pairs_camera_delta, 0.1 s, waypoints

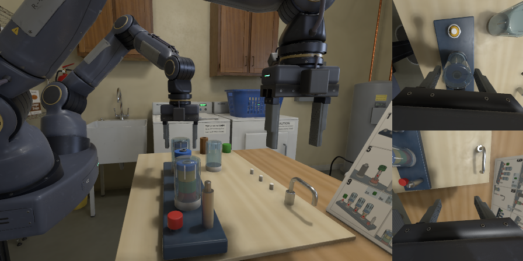R 168 16 351, 1 98 18, 98 -4 18, 72. L -47 42 628, 0 99 17, 100 0 -3, 73. Base. Camera 280, 0 -99 -17

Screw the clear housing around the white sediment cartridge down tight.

R: position x=+0 y=+0 z=+0 rotation rx=+0.0 ry=+0.5 rz=+0.0 | L: position x=+0 y=+0 z=+0 rotation rx=+0.0 ry=-40.8 rz=-7.0 | base forward=+0 left=+0 turn_left=+0.0
